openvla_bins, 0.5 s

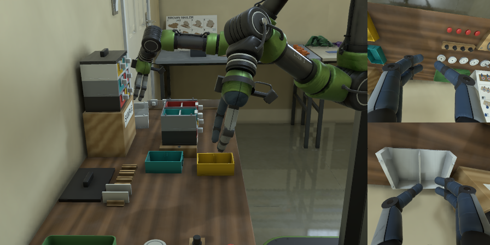R -181 -105 1528, -24 95 21, 25 26 -93, 23, tips 0 -21 145, 12 20 147, -12 20 146. L 79 37 828, -22 91 36, -4 36 -93, 21, tips 0 20 145, 12 -19 147, -12 -19 147. Base. Camera 542, -3 -94 -35

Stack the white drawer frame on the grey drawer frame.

123 136 136 127 138 134 48 128 128 128 128 128 128 128 128 128 128 128 128 128 128 128 44 128 128 128 128 128 128 128 128 128 128 128 128
